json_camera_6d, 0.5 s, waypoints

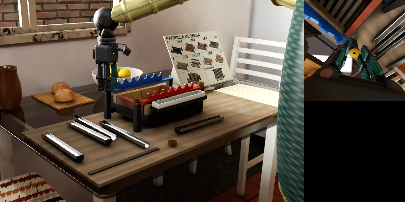R -161 -59 1350, -2 95 30, -36 27 -89, 32. Base. Camera 515, 2 -95 -30
{"arm": {"position": [-0.161, -0.059, 1.350], "rotation": [0.933, 0.127, -0.336, -0.359, 0.272, -0.893], "gripper": 0.032}, "base": [0.000, 0.000, 0.000]}

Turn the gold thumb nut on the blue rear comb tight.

{"arm": {"position": [-0.161, -0.058, 1.349], "rotation": [0.895, 0.152, -0.420, -0.446, 0.258, -0.857], "gripper": 0.015}, "base": [0.000, 0.000, 0.000]}
